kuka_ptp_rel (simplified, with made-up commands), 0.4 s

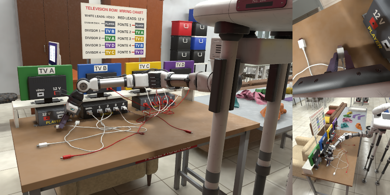R joints -9 84 -91 64 87 -56 -5, 755 531 37, 12 48 -87, 98 -22 1, 20. Torso joints 637. Base. Camera -399 771 467, 82 -52 -25, -53 -85 3

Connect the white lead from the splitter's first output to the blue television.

PTP_REL {A1 10.96, A2 9.32, A3 -2.46, A4 20.75, A5 -10.76, A6 -5.44, A7 41.31}
GRIP(0.0)
